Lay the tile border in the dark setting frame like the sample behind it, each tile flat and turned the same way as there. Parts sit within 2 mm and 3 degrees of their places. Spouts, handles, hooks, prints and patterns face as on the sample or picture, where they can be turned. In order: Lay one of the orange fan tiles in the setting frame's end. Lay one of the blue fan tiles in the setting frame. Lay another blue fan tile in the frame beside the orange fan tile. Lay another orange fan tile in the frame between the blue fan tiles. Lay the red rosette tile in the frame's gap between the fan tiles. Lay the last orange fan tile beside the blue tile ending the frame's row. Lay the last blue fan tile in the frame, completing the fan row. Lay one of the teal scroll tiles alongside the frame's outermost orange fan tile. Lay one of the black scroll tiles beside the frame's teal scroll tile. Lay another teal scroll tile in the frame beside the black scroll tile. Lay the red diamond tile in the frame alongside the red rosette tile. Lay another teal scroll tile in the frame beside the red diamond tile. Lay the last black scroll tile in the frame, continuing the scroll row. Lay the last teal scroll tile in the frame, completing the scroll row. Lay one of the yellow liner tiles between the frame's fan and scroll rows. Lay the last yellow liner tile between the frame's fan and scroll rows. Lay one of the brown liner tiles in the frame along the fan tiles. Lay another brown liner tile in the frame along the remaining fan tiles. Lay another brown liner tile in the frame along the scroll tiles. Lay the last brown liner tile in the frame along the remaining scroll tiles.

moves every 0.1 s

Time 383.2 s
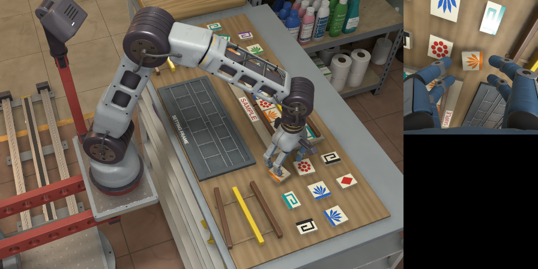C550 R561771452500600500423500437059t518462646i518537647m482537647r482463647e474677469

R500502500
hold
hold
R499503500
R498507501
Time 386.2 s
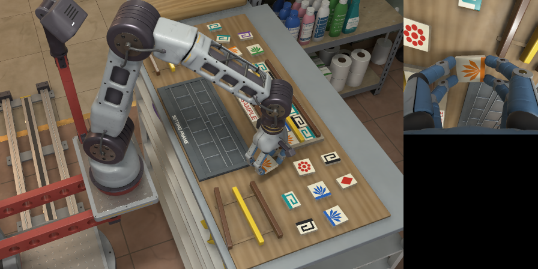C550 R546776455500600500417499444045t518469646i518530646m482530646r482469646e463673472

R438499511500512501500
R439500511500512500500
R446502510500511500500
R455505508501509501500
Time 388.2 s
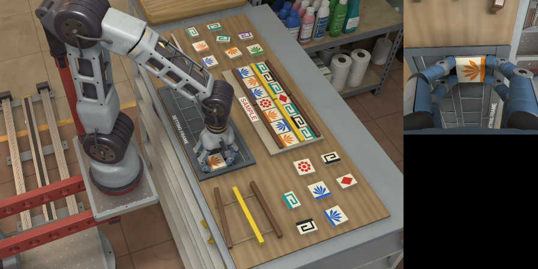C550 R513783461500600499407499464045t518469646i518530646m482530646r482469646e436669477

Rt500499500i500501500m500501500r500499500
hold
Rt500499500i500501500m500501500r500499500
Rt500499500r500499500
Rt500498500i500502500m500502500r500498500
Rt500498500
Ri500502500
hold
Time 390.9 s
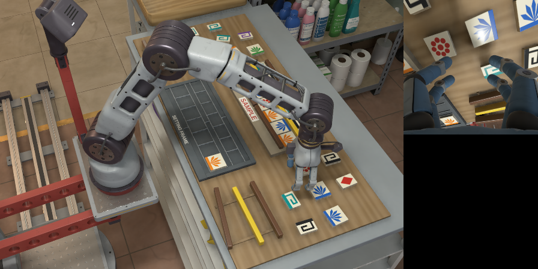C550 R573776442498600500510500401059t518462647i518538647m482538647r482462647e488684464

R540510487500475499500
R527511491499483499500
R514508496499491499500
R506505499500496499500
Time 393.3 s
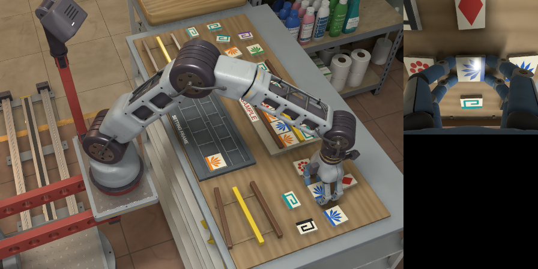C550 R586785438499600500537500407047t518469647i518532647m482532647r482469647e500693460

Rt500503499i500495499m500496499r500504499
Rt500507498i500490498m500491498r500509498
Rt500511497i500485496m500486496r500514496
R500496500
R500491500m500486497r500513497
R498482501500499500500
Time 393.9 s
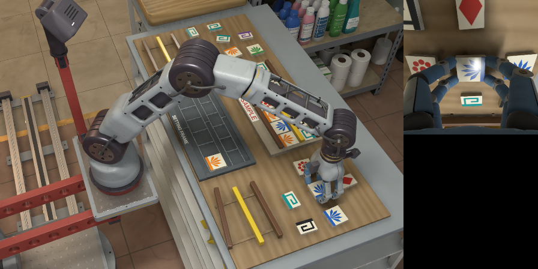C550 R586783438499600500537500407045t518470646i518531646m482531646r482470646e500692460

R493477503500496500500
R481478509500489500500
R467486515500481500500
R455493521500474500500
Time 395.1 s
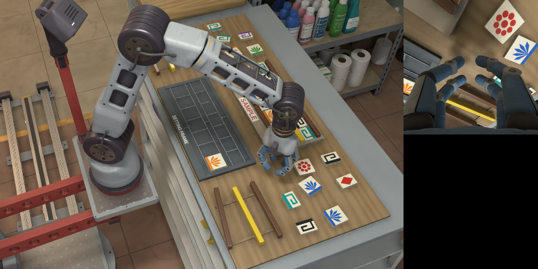C550 R555776452500600499584500445015t518484647i518515647m482514647r482484647e471675470

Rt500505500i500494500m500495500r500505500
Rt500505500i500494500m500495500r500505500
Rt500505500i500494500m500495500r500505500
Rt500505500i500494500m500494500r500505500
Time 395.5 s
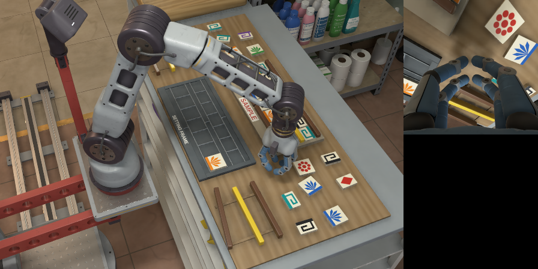C550 R556776452500600499584500445002t518490647i518508647m482509647r482490647e471675470

Rt500498500i500504500m500503500r500498500
R502500500500498500500t500493500i500509500m500508500r500493500
R504500498500494500500t500489500i500513500m500513500r500489500
R511499496500486500500t500488500i500513500m500513500r500488500
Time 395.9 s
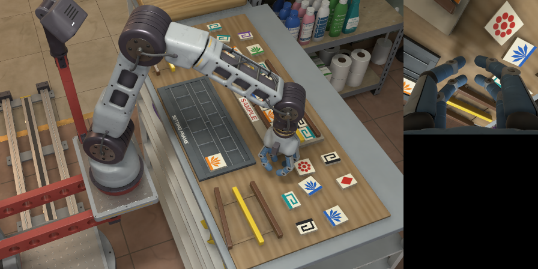C550 R557776451500600499587500450017t518483647i518516647m482516647r482484647e472676470

R517499493500477500500t500488500i500513500m500513500r500487500
R524500490500468500500t500489500i500512500m500512500r500487500
R528500488500462500500t500489500i500512500m500512500r500487500
R531500488500459500500t500489500i500512500m500512500r500488500
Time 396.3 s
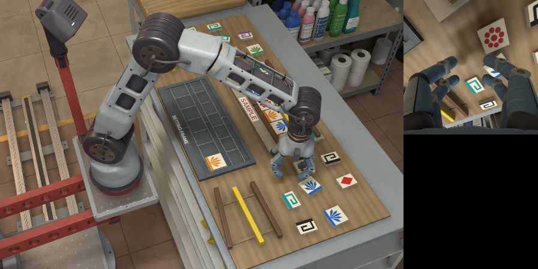C550 R567775447500600500600500494045t518469647i518530647m482530647r482469647e479679467

R530501488500459500500t500491500i500509500m500510500r500491500
R529504488500461500500
R526507489500464500500
R520510492500473500500
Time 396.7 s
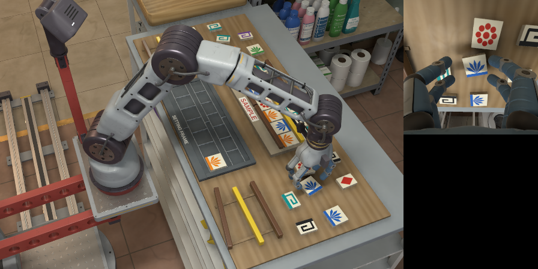C550 R578777442499600500589501546059t518462647i518537647m482538647r482463647e490685464

R513511495500482500500
R506508498500491500500
R502505499500496500500
hold
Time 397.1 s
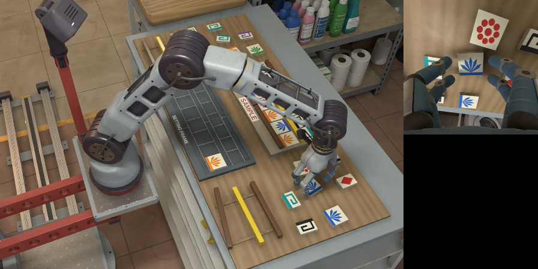C550 R580780442499600500583501556059t518462647i518537647m482538647r482462647e494688463

R500501500
hold
hold
R500505500
R500509500
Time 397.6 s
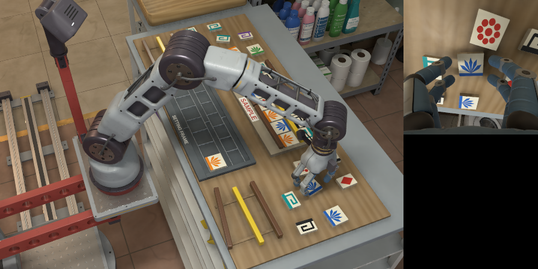C550 R580781442499600500583501556059t518462647i518537647m482538647r482462647e494688463

R500512500
R500510500t500502500i500498500m500498500r500502500
R500508500t500505500i500495500m500495500r500505500
R500505500t500505500
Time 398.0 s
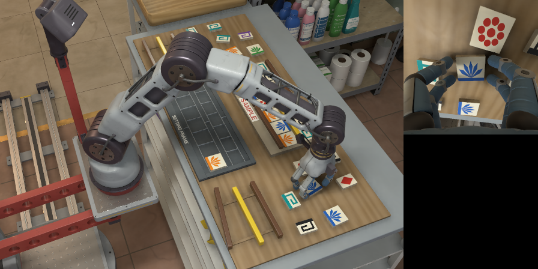C550 R580785442499600500583501556054t518465647i518535647m482536647r482465647e495689462

Rt500505500i500494500m500495500r500505500
Rt500505500i500494500m500495500r500505500
Rt500505500i500494500m500494500r500505500
Rt500501500i500499500m500494500r500502500
Rt500503499i500494498m500495499r500505499
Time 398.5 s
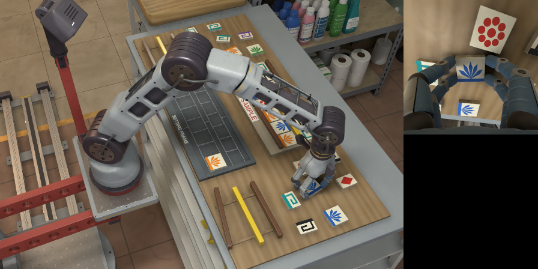C550 R580785442499600500583501556047t518468647i518532648m482531647r482468647e495689462

Rt500507498i500489497m500491497r500510497
Rt500511497i500484496m500486496r500516496
Rr500515496
hold
hold
Rr500514497
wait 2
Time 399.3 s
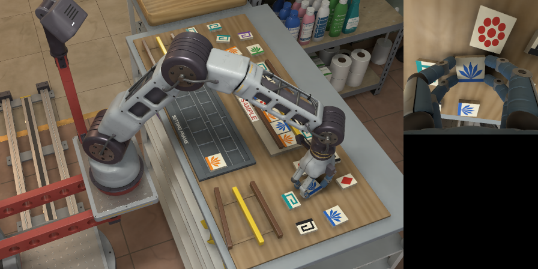C550 R580785442499600500583501556045t518469646i518530647m482531646r482469646e495689462

R501496500
R500491500
R498482502500502499500
R494476505500504499500
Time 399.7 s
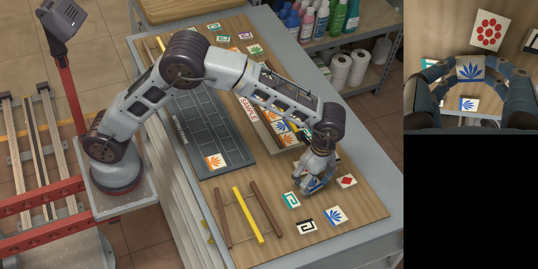C550 R580781442500600500584500554045t518469646i518530647m482531646r482469646e494688463

R483478513500510500500
R473486522500516500500
R461494531500523500500
R454498536500527500500
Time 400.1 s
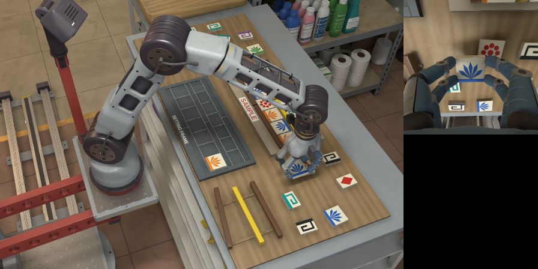C550 R568776452500600500595500532045t518469646i518530647m482531646r482469646e483681467

R450499539500529501500
R450500539501530501500
R450500540501530500500
R450500540500530500500
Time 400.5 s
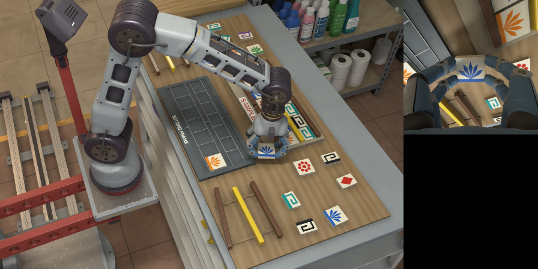C550 R547776468500600500600500491045t518469646i518530647m482531646r482469646e465673474

R450500540500530501500
R450500539501531501500
R450500540501531500500
R450500540501530500500
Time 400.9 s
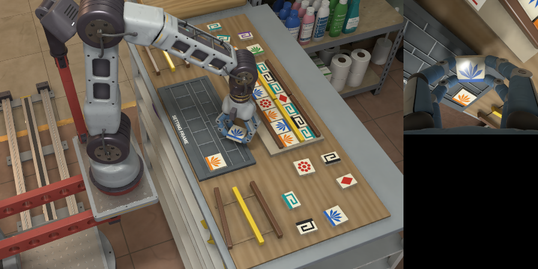C550 R527776485500600499587499450045t518469646i518530647m482531646r482469646e446669478

R450500540501530500500
R450499539501530501500
R450500540501530501500
R451500539501529501500
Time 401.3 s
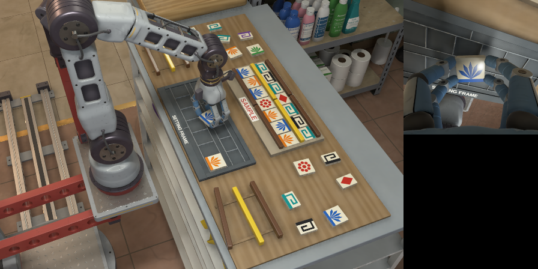C550 R507776501500600499559499419045t518469646i518530647m482531646r482469646e429669475

R457502534500526501500
R466505527500521501500
R479508517501514501500
R490508509501507500500
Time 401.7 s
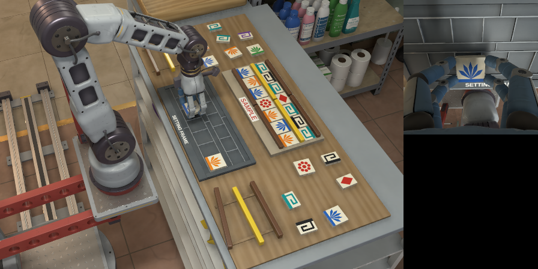C550 R495778510500600499536499407045t518469646i518530647m482531646r482469646e423670470

R497507503
R499504502
hold
hold
hold
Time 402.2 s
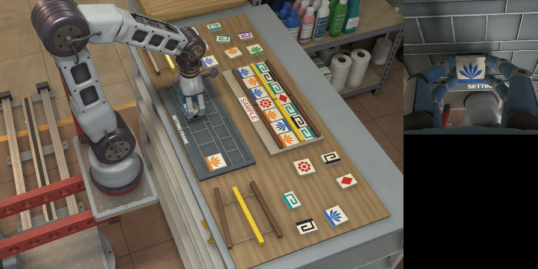C550 R494780511500600499535499406045t518469646i518530647m482531646r482469646e424670470

R501502499500500501500
R501505499
R501507500
R500507500
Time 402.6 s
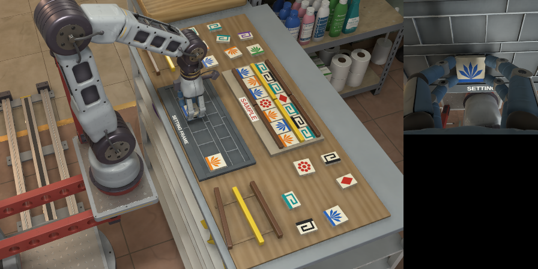C550 R494782511499600499535500406045t518469646i518530647m482531646r482469646e425669471

R500505500
R500503500t500507499i500489498m500490498r500510498
Rt500502499i500496499m500496499r500504499
Rt500499500i500501500m500501500r500499500
hold
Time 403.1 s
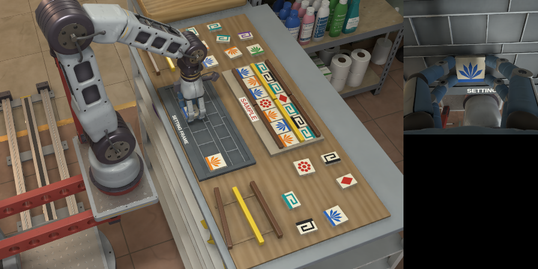C550 R494783511499600499535500406047t518468646i518532647m482532647r482468646e426669472

R500500500t500499500i500501500m500501500r500499500
Ri500501500m500501500
Rt500497500i500502500m500503500r500498500
Rt500498500i500502500m500502500r500498500
Rt500499500i500502500m500502500
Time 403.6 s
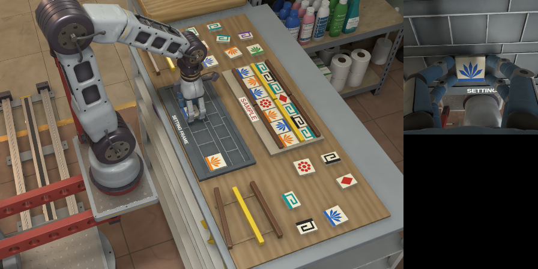C550 R494783511499600499535500406052t518465646i518534647m482534647r482466646e426669472

Ri500502500
Rr500499500
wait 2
R500497500
R500493500
R502485498500501500500
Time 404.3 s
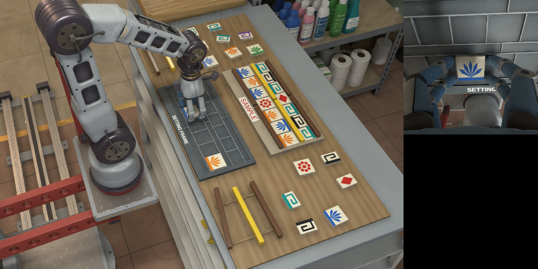C550 R494782511499600499535500406053t518465646i518535647m482535647r482465646e425669471

R506481494500503500500t500498500i500502500m500502500r500498500
R516483485500507500500t500497500i500503500m500503500r500497500
R527489475500511500500t500497500m500503500r500497500
R538495465500516500500
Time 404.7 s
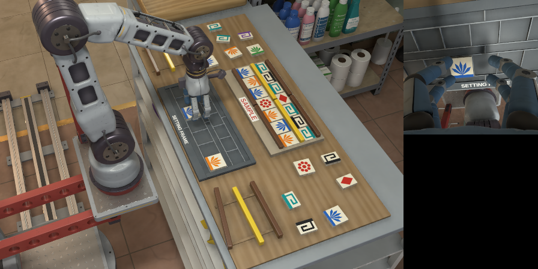C550 R500776505499600500527500404058t518463646i518537647m482537646r482463646e424670472

R545499458500519500500
R549501455499521500500
R550501454499521500500
R550501454499521500500
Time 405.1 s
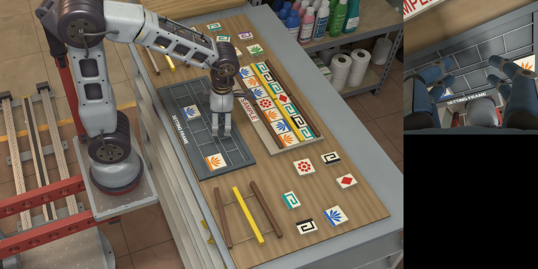C550 R519775488498600500499500400059t518463646i518538647m482537646r482463646e437669477

R550501454499521499500
R549501454499521499500
R549500454499521499500
R550500454499521500500
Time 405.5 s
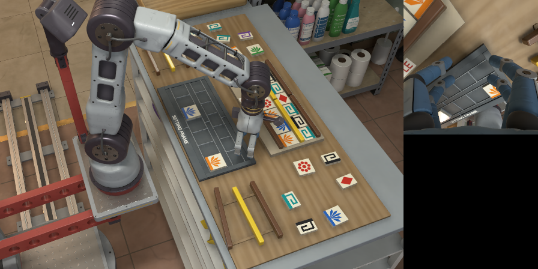C550 R539775469499600501470500405059t518462646i518538647m482538646r482463646e455671475

R551500454499521500500
R550501454499521499500
R550501455499521499500
R549501455499521499500
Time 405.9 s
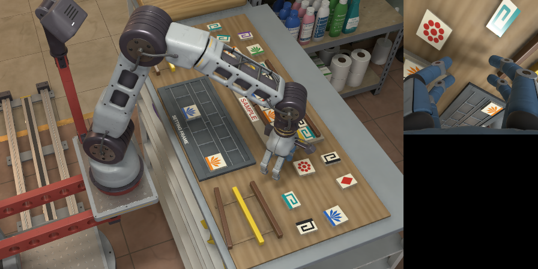C550 R559775450499600501443500418059t518462646i518538647m482538646r482463646e475677468

R550501455499521500500
R549500454499521499500
R549501455500521499500
R547503456500520499500
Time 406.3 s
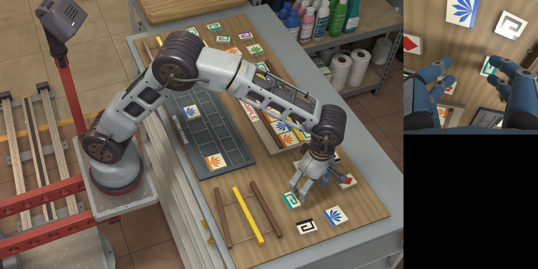C550 R579775431499600500421499438059t518462646i518538647m482538646r482463646e493688459

R544507461500518500500
R534510469499514500500
R522511479499510499500
R511508489499505499500
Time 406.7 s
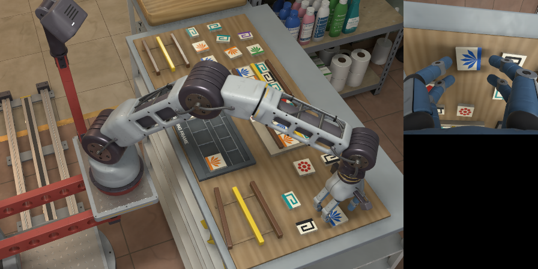C550 R593779418499600500410499456059t518462646i518538647m482538646r482463646e507701450

R505505497
R501502500500500500500
hold
hold
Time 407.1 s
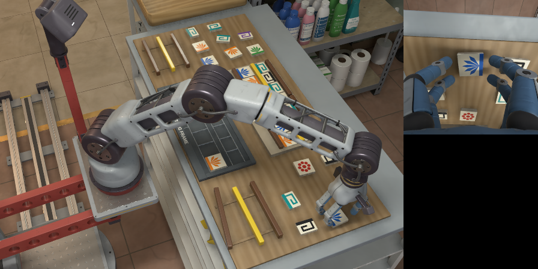C550 R594780417499600500410499457059t518462646i518538647m482538646r482463646e508703450

hold
R500504501
R500509501
R500512501
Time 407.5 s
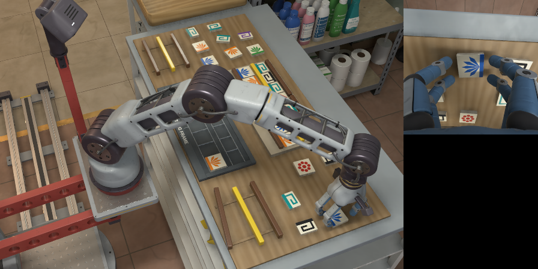C550 R594782417499600500410499457059t518462646i518538647m482538646r482463646e508703450

R500510500t500502500i500498500m500498500r500502500
R500508500t500505500i500495500m500495500r500505500
R500505500
Rt500505500i500495500m500495500r500505500
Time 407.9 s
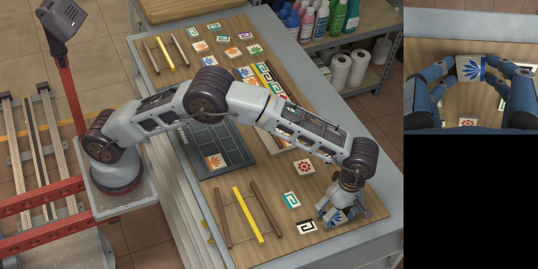C550 R594785417499600500410499457051t518467646i518534647m482534647r482466646e508703450

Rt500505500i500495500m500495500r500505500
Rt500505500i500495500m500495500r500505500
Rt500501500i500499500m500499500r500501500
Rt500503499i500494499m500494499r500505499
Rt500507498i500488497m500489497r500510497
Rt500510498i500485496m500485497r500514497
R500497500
